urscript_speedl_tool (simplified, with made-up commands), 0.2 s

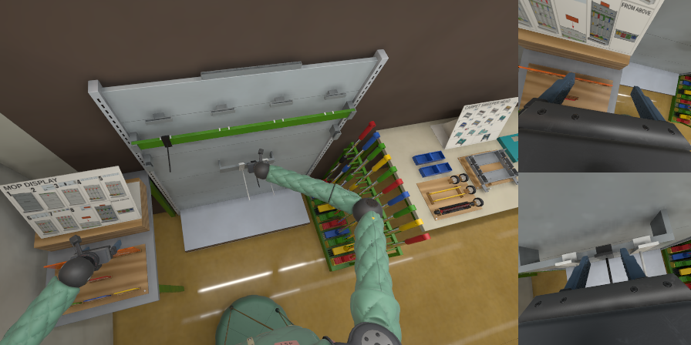R 94 1301 645, -14 81 57, 97 0 23, 55. L -499 1064 147, -12 86 49, 97 0 24, 102. Base. Camera 1355, 8 91 41, 100 -9 0

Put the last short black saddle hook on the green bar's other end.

right: speedl(in_tool([0.000, 0.000, 0.000, 0.00, 0.00, 0.00]), a=5)
right: rq_move(215)
left: speedl(in_tool([0.000, 0.000, 0.000, 0.00, 0.00, 0.00]), a=5)
left: rq_move(18)
set_base([0.000, 0.000, 0.00])
